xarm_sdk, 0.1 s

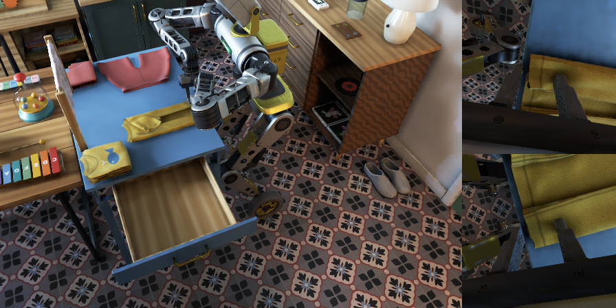R 246 -46 803, 4 28 -96, 100 3 5, 42. L 241 59 803, 5 -17 -98, 100 4 4, 42. Base. Camera 569 1227 1949, -24 -61 -76, -93 36 0
right.set_servo_cartesian([245.8, -46.0, 803.4, 177.2, -15.9, 92.6])
right.set_gripper_position(328)
left.set_servo_cartesian([240.9, 59.1, 802.5, 177.4, 9.9, 92.0])
left.set_gripper_position(323)
base.move(0.0, 0.0, 0.0)

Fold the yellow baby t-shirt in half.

right.set_servo_cartesian([245.8, -46.1, 799.4, 177.1, -15.9, 92.6])
left.set_servo_cartesian([240.9, 59.1, 798.5, 177.3, 9.9, 92.0])
base.move(-0.1, 0.0, 0.0)
